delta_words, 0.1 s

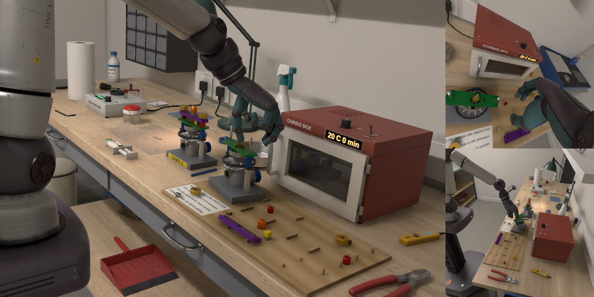R 85 281 955, -1 100 4, 100 1 2, 37, tips 15 21 124, 24 73 125, 7 73 125, -10 40 66, -21 39 59. Base. Camera 456, 2 31 95, 100 -7 0

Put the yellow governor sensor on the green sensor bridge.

R right 10 up 1 near 76 tipnear 1 cw 32 open 1t500500500i500500500m500500500r500500500l500500500
